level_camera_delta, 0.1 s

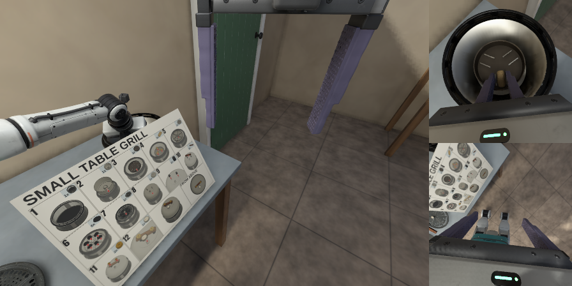R 65 131 210, 0 100 0, 99 0 -10, 128. L -315 474 574, -11 88 46, 97 0 22, 32. Base. Camera 550, 0 63 77, 100 0 0

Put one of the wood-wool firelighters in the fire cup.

R500500500 L499500500500500500505 B500500500
